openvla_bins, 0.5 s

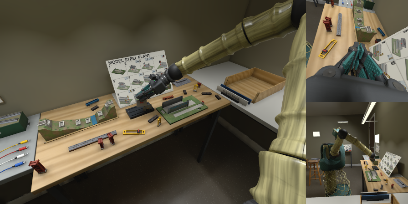R -67 -27 754, -80 56 22, -20 -59 78, 2. Base. Head -22 38. Camera 575, 0 -79 -61

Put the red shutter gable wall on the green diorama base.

159 116 129 128 185 171 0 128 128 128 128 128
